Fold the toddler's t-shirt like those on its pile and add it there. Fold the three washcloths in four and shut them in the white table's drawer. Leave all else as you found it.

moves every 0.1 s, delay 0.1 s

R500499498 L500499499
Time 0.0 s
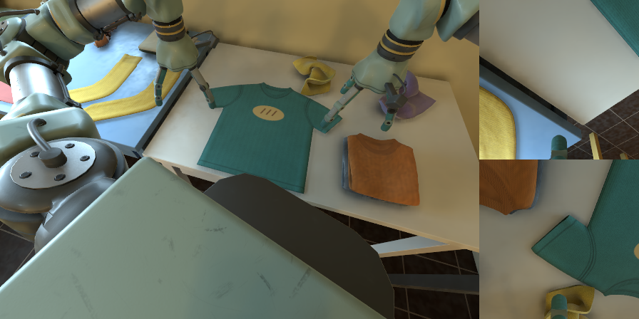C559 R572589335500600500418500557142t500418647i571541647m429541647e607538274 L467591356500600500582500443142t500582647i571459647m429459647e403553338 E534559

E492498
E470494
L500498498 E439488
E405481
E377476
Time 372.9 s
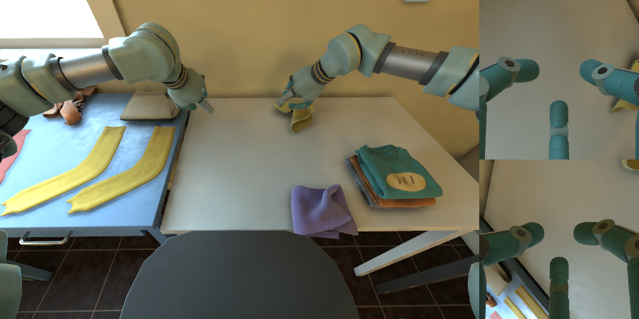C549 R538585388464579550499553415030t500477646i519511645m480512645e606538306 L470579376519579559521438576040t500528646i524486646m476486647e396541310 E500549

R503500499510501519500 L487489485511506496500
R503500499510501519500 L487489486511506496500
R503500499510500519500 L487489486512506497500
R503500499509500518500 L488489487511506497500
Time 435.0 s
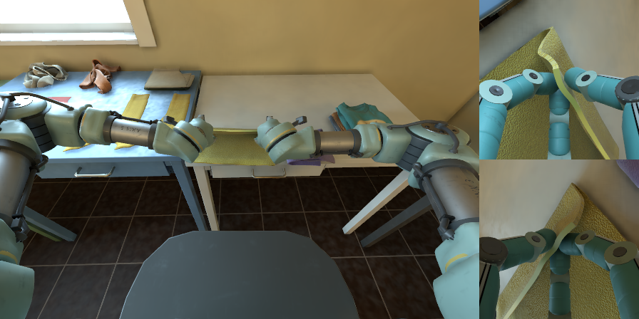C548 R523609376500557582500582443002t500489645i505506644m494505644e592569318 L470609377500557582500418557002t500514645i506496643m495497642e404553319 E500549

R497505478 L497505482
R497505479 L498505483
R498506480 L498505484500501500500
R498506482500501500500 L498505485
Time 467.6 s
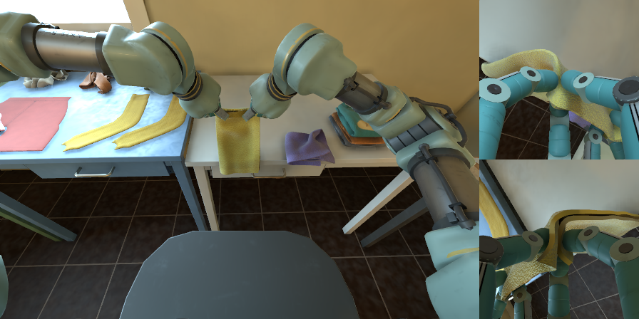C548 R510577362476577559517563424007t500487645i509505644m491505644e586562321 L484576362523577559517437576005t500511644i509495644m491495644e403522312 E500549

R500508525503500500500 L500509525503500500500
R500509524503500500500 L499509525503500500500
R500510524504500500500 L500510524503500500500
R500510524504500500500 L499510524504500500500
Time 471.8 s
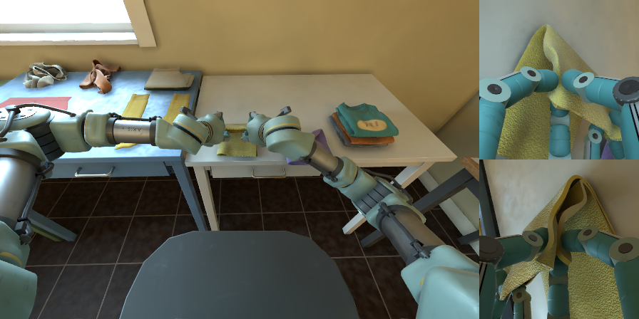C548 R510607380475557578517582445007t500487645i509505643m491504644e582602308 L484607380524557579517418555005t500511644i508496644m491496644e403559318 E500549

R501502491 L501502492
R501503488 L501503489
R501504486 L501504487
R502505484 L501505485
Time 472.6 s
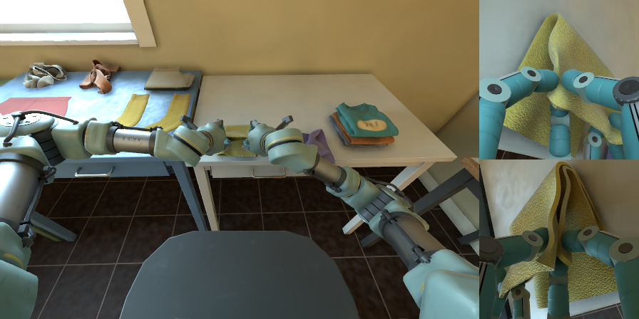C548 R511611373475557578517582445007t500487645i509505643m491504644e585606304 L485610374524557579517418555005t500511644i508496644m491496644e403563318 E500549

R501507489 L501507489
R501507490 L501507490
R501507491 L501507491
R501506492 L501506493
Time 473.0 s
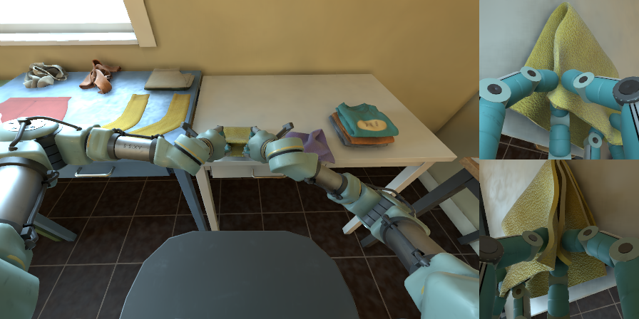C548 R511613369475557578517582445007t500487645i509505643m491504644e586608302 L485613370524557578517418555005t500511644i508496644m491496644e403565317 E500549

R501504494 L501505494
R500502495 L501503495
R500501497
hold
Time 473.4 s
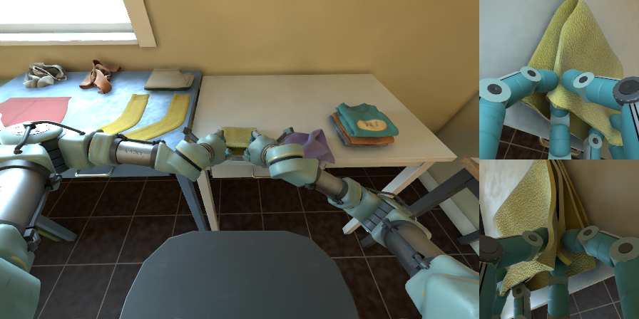C548 R511616367475557578517582445007t500487645i509505643m491504644e586610300 L485616368524557578517418555005t500511644i508496644m491496644e403567317 E500549

hold
hold
R500500498 L500499499
R500501498 L500501499
R500503498 L500503498
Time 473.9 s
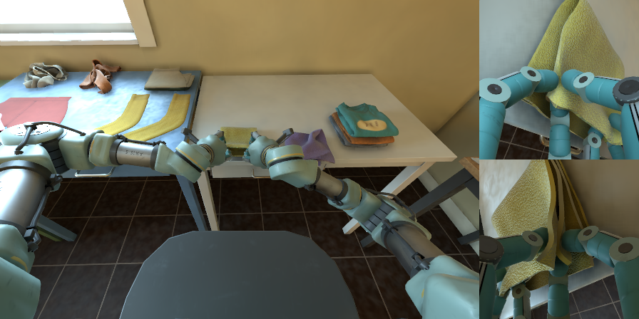C548 R511616367475557578517582445007t500487645i509505643m491504644e586610300 L485616368524557578517418555005t500511644i508496644m491496644e403568317 E500549

R500504498 L500504497
R500505497 L500506497t500491496
R500505496 L500506496
R500504493 L500505493
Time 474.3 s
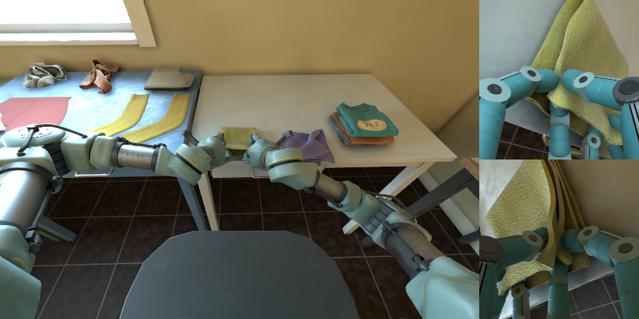C548 R511618366475557578517582445007t500487645i509505643m491504644e586611299 L485618367524557579517418555005t500511645i508496644m491496644e403569317 E500549

R500501491 L500502490
R501500489 L500501488
R501499488e499506495 L500500487i487507492
R500500488 L500500486m513506493e501501500
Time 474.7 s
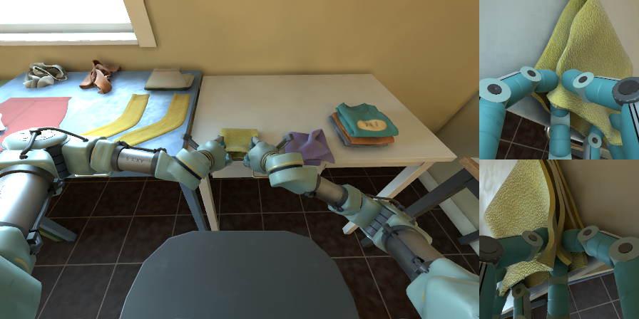C548 R511619364475557578517582445006t500487645i509504643m491504644e587612298 L485619365524557579517418554005t500511645i508495644m491496644e403570316 E500549

R500499488 L500500486e501501500
R500499489 L500500486e501501500
R500499489 L500500487
R500499489 L500500488
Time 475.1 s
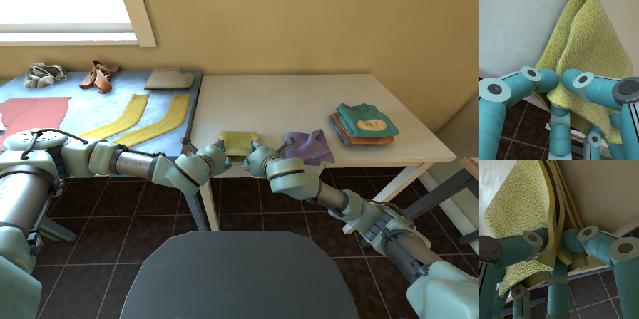C548 R511619360475557578517582445006t500487645i509504643m491504644e586614296 L485618361524557579517418554004t500511645i509496644m491496644e403571316 E500549

R500499490 L500500489
R500499492 L500500490
R500499494 L500500492
hold
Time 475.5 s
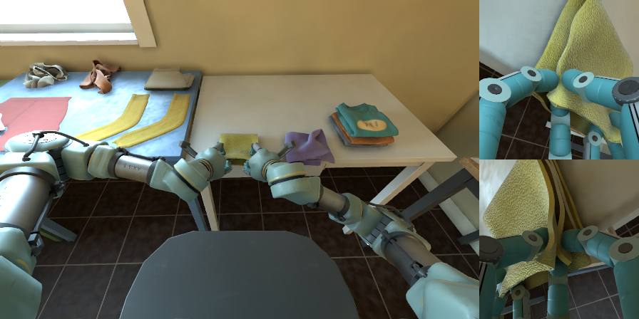C548 R511619357475557578517582445006t500487645i509504643m491504644e586615295 L485619358524557579517418554004t500511645i509496644m491496644e403572316 E500549

hold
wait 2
R500497499t500509496i491495495m510495495 L500498499t500492496i489506494m511505494
R500495499t500503498i498499499m503499498 L500496499t500498499i496502498m504501498
R500493499t500494501i507505502m493505502 L500494499t500507501i507496501m494495501
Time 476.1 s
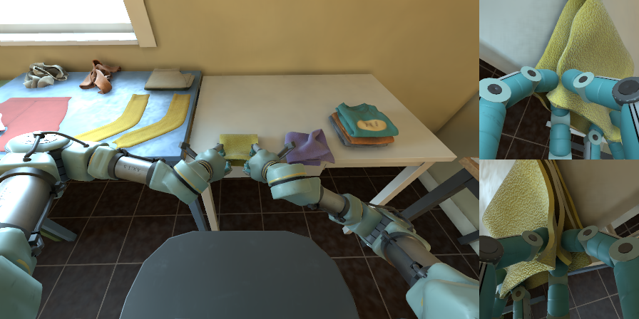C548 R511619356475557578517582445007t500487645i509505643m491504644e586615294 L485619357524557579517418555005t500511645i509496644m491497644e403572316 E500549

R500493499t500492501i510506503m490507502 L500494499t500510502i510494502m491493502
Rt500491501i511507503m489507503 L500495499t500510501i511493502m490492502
R500496499t500495501i506504502m494504502 L501496499i506496502m493495502
Rt500499501i502501501 Lt500501500i502498500m497498501
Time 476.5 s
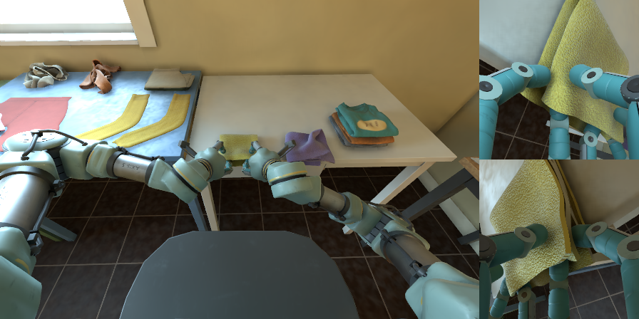C548 R511617356475557578517582445024t500479646i517510646m483510646e586615295 L485617357524557578517418555023t500520647i517491646m484491646e403571316 E500549

Rt500501500
L500498499
Rm501500500
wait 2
R501499497 L500499497
R501499495 L500499495
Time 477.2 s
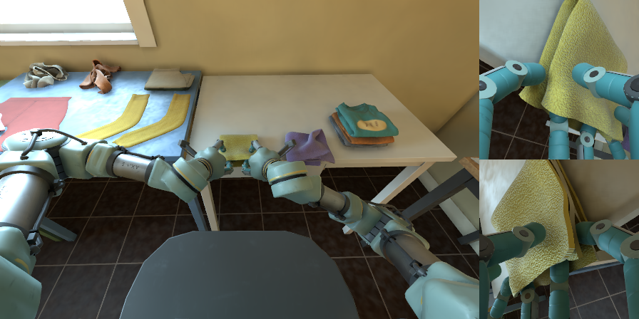C548 R511617356475557578517582445028t500478647i519511647m481511647e586615295 L485617357524557578517418555027t500521646i519489646m481489647e403571316 E500549

R502499491 L499499491
R502499488 L499499488
R502499485 L499499485
R502499484 L498499484
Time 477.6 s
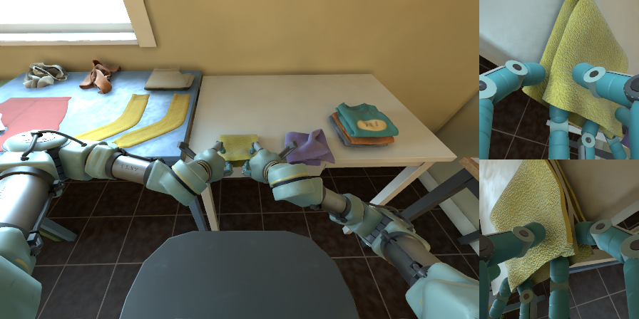C548 R511617354475557578517582445028t500478647i519511647m481511647e586616294 L485617355524557578517418555027t500521646i519489646m481489647e403572316 E500549

R503498483 L498498483
R504497483 L497497483
R504496484 L497497484
R504496486 L496496486
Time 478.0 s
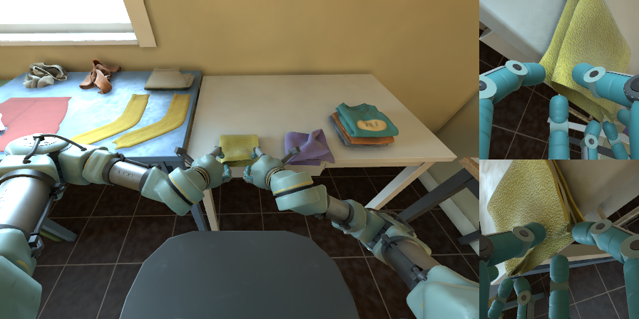C548 R512617349475557578517582445028t500478647i519511647m481511647e587617292 L484617349524557579517418555027t500521646i519489646m481489647e402574315 E500549

R503496489 L497497488
R502497492 L498497491
hold
hold
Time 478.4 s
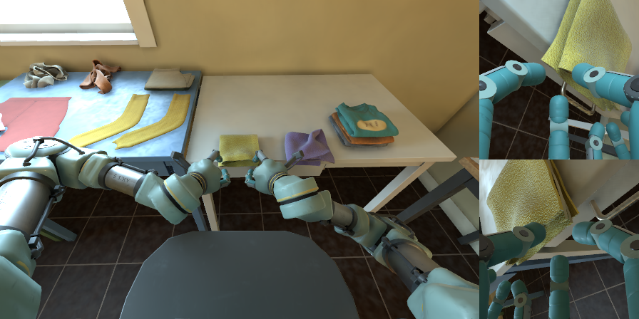C549 R514616342475557578517582445028t500478647i519511647m481511647e587618287 L483616342524557578517418555027t500521646i519489646m481489647e402575311 E500549

hold
L500498499 B499500500
B493501500
B480503501
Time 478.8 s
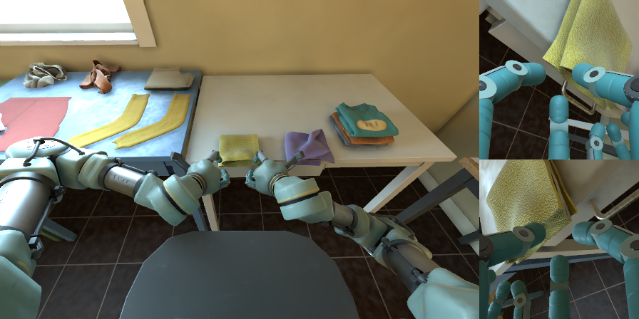C548 R514616345475557578517582445028t500478647i519511647m481511647e587618290 L483616345524557578517418555027t500521646i519489646m481489647e402575315 E500549

R500497496 B466505501
B454507501
B445508501
B439509502
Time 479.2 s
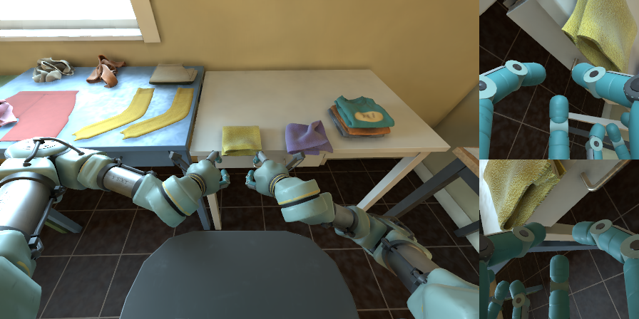C549 R513612338475557578517582445028t500478647i519511647m481511647e587615287 L482612339524557579517418555027t500521646i519489646m481489647e402571311 E500549

L500500500 B438509502
B442508501
B448507501
B458506501
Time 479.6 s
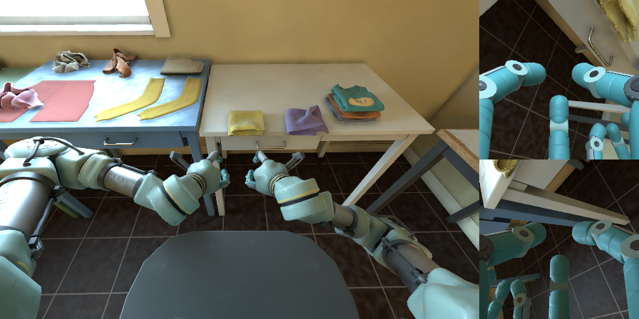C549 R512614340475557578517582446028t500478647i519511647m481511647e586617290 L481614341524557579517418554027t500521646i519489646m481489647e401574314 E500549

B470504501
B485502500
hold
hold
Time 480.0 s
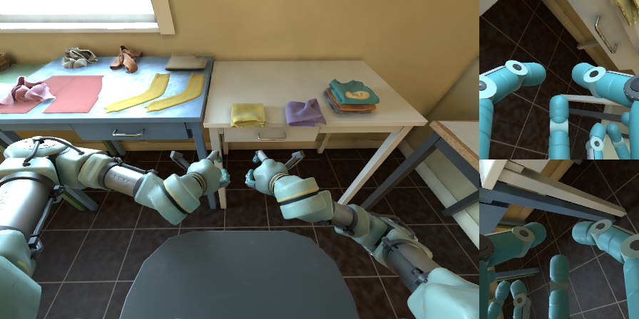C548 R516615345475557578518582446028t500478647i519511647m481511647e591618292 L486615344523557579516418555027t500521646i519489646m481489647e405574314 E500549

hold
hold
hold
hold
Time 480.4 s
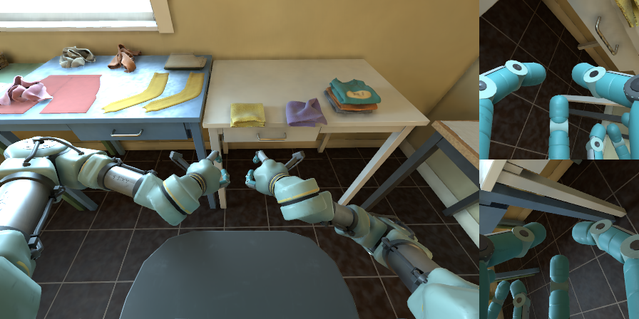C549 R517612337474557578518582446028t500478647i519511647m481511647e591615285 L486612337522557579516418555027t500521646i519489646m481489647e405571305 E500549

hold
hold
hold
hold
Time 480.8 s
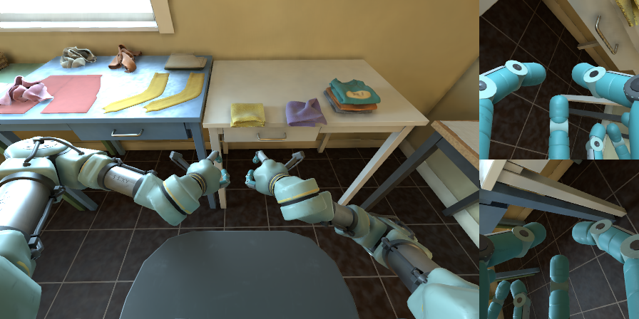C549 R517612338474557578518582446028t500478647i519511647m481511647e591615285 L486612338522557579516418555027t500521646i519489646m481489647e405571306 E500549

R501499499
R503502503502501500500t500498500i502501500m498501500
R506506509504502501500
R511511516506504501500t500498500
R517516522508505502500
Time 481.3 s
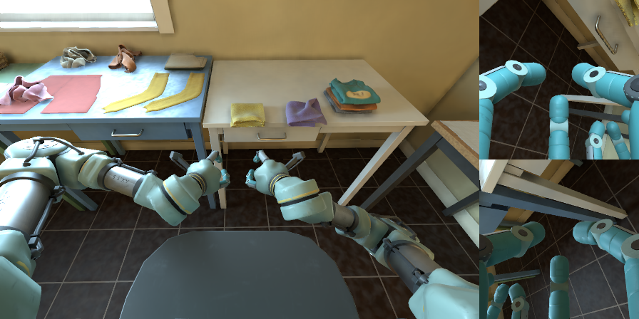C549 R518613339475556579517583447030t500477647i520511647m480512647e593615285 L486612338522557579516418555027t500521646i519489646m481489647e405571306 E500549

R522521529511507502500
R525524534513508503500
R525525536514508503500
R524525536514508503500
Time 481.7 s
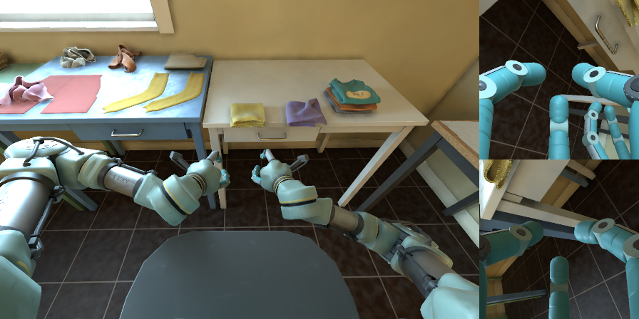C549 R524620349480546586511589455032t500476647i521512647m479512647e600614280 L486612338522557579516418555027t500521646i519489646m481489647e405571306 E500549

R521523535514508502500
R518521535513508502500
R514519533511506502500
R512516533509505501500
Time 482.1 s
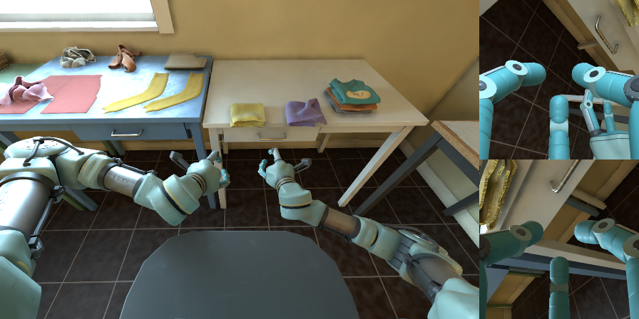C549 R532628362488531594505595469032t500476647i521512647m479512647e602615276 L486612338522557579516418555027t500521646i519489646m481489647e405571306 E500549

R510515532508504501500
R508513532507504500500
R507512531507504500500
R506511530507504500500
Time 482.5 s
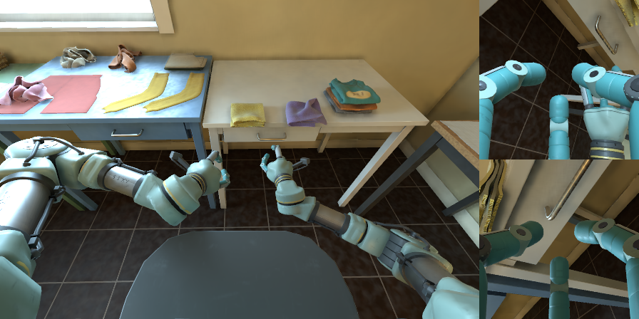C549 R536634374492521597502598479032t500476647i521512647m479512647e599616278 L486612338522557579516418555027t500521646i519489646m481489647e405571306 E500549

R506511527507504501500
R505510524506504501500
R504507519504503500500
R503504514503502500500
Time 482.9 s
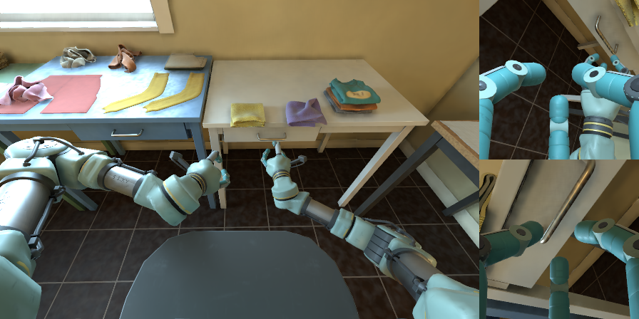C549 R538638384497513599500599487032t500476647i521512647m479512647e593618281 L486612338522557579516418555027t500521646i519489646m481489647e405571306 E500549

hold
R501501502
hold
R500499499
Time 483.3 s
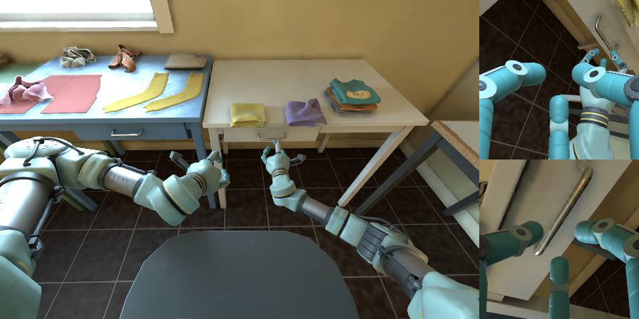C549 R539639388499511599500599489032t500476647i521512647m479512647e590618282 L486612338522557579516418555027t500521646i519489646m481489647e405571306 E500549

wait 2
R500499502
R500500505
R500502510
R500503514
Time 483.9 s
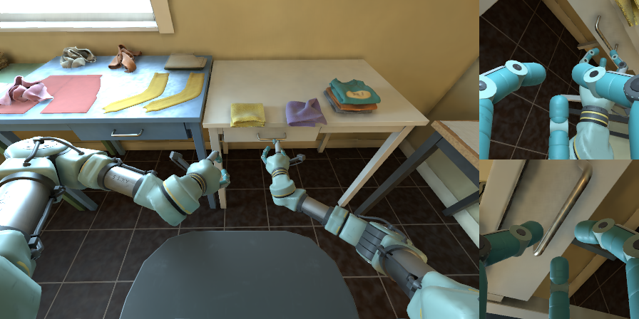C549 R539640389499511599500599489032t500476647i521512647m479512647e589618283 L486612338522557579516418555027t500521646i519489646m481489647e405571306 E500549

R500503517
R500502518
R500501516
R501500514
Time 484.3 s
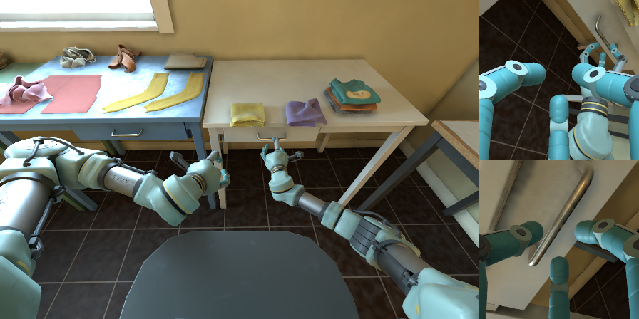C549 R539641394499511599500599489032t500476647i521512647m479512647e586617286 L486612338522557579516418555027t500521646i519489646m481489647e405571306 E500549

R500499513
R500499511
R500499510
R500498509
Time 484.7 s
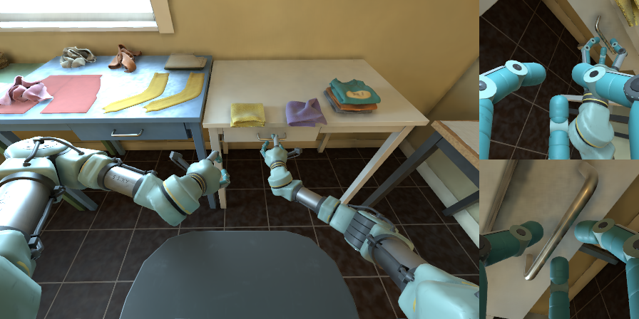C549 R539642399499511599500599489032t500476647i521512647m479512647e583615289 L486612338522557579516418555027t500521646i519489646m481489647e405571306 E500549

R500498507
R500499504
R500499502
hold
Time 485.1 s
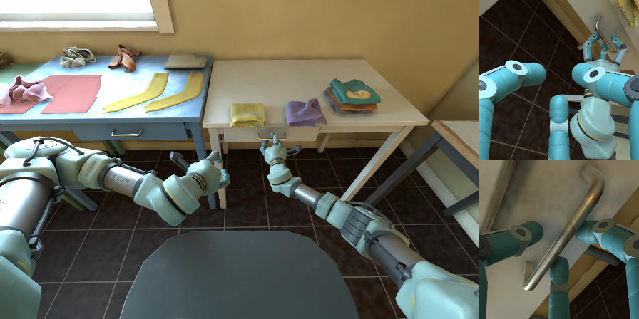C549 R539642402499511599500599489032t500476647i521512647m479512647e581614291 L486612337522557579516418555027t500521646i519489646m481489647e405571306 E500549

hold
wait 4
R501497499
hold
hold
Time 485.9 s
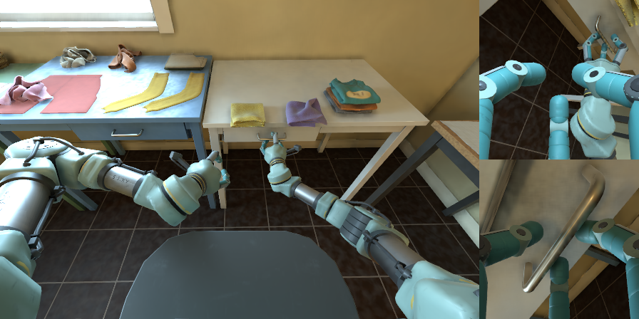C549 R539642402499511599500599489032t500476647i521512647m479512647e581614291 L486612337522557579516418555027t500521646i519489646m481489647e405571306 E500549

R500498499
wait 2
Rt500503499i496498498m504497498
R500498499t500509497i488493495m512493495
Rt500501499i498499499m502499499
R500497499t500509497i488493495m511493495
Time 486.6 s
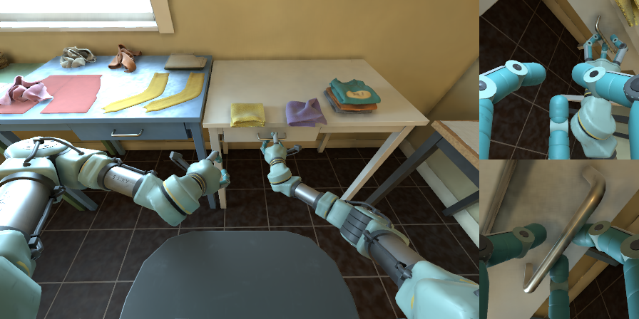C549 R539642402499511599500599489019t500481645i515508644m485509644e581614291 L486612338522557579516418555027t500521646i519489646m481489647e405571306 E500549

Rt500517491i479488486m521488486
Rt500527484i469482475m531482475
Rt500519489i476485481m524485481
Rt500490506i512504507m488505507
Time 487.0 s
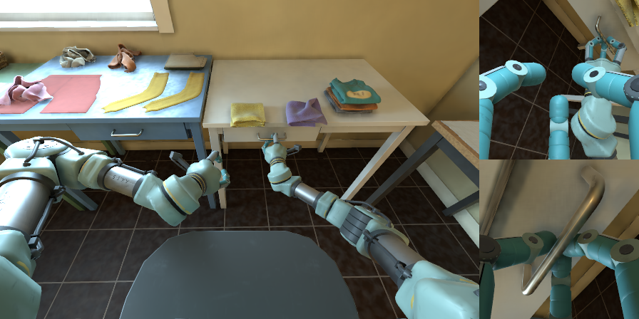C549 R539642403499511599500599489000t500490641i505505640m495504640e581614291 L486613337522557579516418555027t500521646i519489646m481489647e405571305 E500549

Rt500492505i504502504m496503504
Rt500502499i492495496m508496496
Rt500498502i505502503m495502503
Rt500500502i504501502m496501503
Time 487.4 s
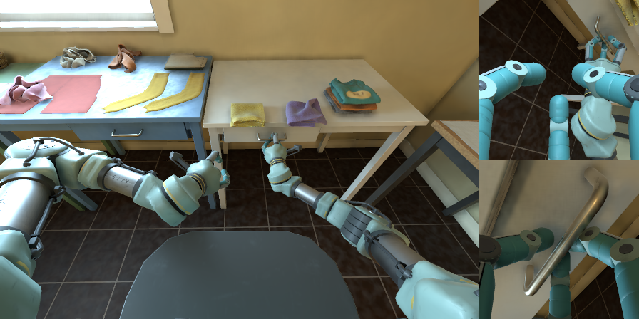C549 R539642402499511599500599489004t500489643i507506644m493506643e581614291 L486612337522557579516418555027t500521646i519489646m481489647e405571306 E500549

R499496499t500500501i497497498m502497499
Rt500512494i483490490m516490490
R501497499t500521487i473484479m527484479
R500495499t500523484i470481473m530482473
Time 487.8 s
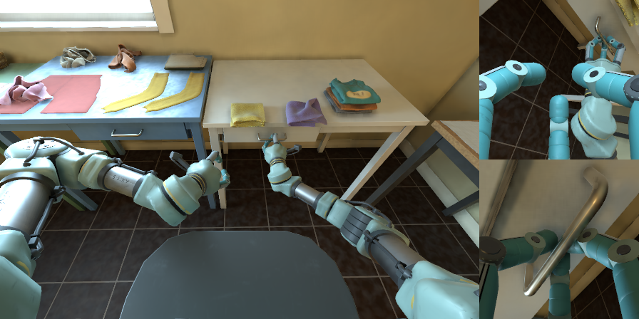C549 R539642402499511599500599489000t500492643i506505643m494504644e581614291 L486612337522557579516418555027t500521646i519489646m481489647e405571306 E500549

Rt500521485i472482473m529483473
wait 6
R500495495
R500495493
R500495490
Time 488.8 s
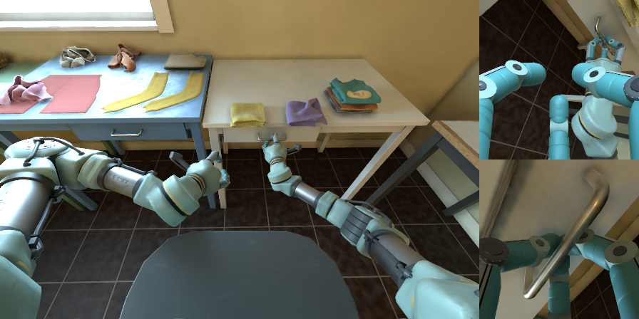C549 R539642402499511599500599489000t500494642i504504643m495503643e581614290 L486612337522557579516418555027t500521646i519489646m481489647e405571305 E500549

R500495487
R500495484
R499495483
R499495482
